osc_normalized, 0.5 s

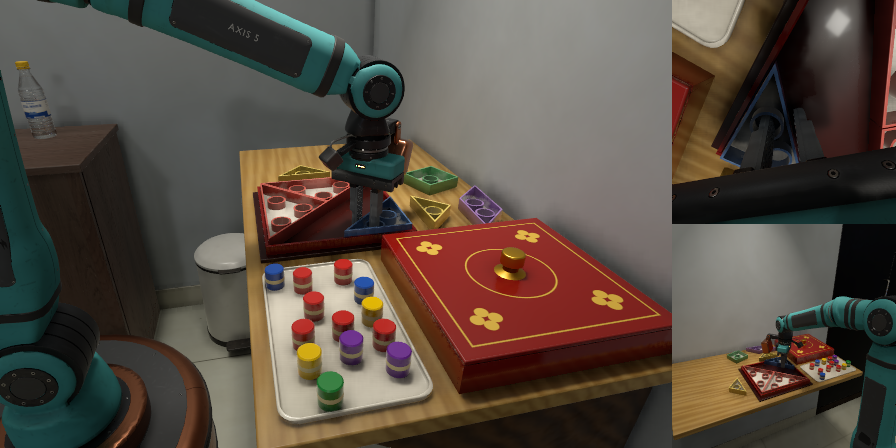R 612 71 28, 0 0 -100, -79 61 0, 23. Camera 499 -579 366, 8 88 -46, 100 -10 0

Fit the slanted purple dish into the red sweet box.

[0.332, 0.041, 0.233, 0.002, -0.001, 0.293, 0.58]
